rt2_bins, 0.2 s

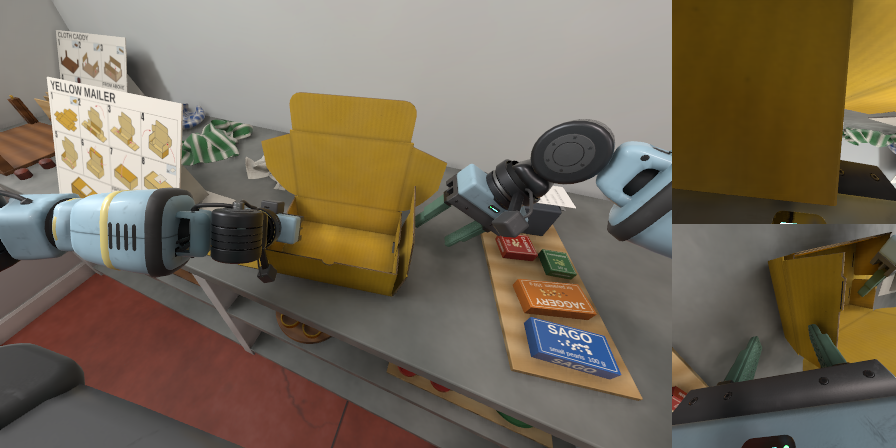R 573 -64 891, 6 52 -85, -7 86 51, 64. L 587 235 825, 80 4 -60, -5 100 0, 2. Base. Camera 220 22 1220, 68 19 -71, 27 -96 0

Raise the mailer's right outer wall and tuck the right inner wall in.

0 130 145 117 147 114 129 75 128 128 128 128 128 128 255 128 128 128
